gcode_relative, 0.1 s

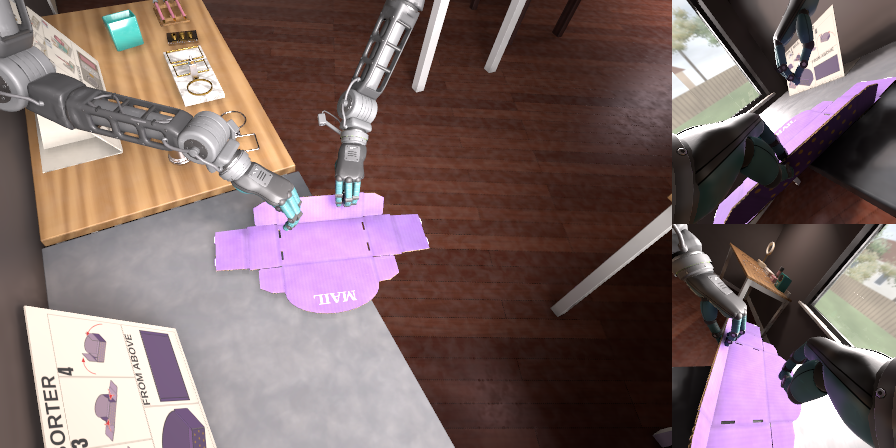R 443 18 889, 15 8 -99, 75 65 16, 0, tips 21 65 111, 21 73 126, -2 70 124, -14 70 121. L 424 187 809, 28 -21 -94, -76 55 -35, 0, tips 16 -40 124, 19 -53 124, 2 -49 124, -12 -47 120. Base. Camera 924 -209 1607, -46 36 -81, 53 84 7

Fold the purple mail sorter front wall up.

T1 G91 G1 X-9.7 Y-9.8 Z0.5 A-0.7 B1.3 C1.9 S0.0
